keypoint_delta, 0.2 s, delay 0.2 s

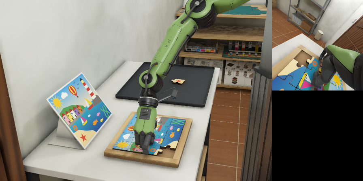R 24 601 886, 0 100 -4, -28 -3 -96, 30, tips 16 16 108, 16 78 108, 7 44 67, -11 42 59. Base. Camera 623, -1 40 91, 100 3 0

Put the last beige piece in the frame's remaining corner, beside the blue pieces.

R499497500503500504501501496t500500500i500500500m500500502r501498503 B500500500
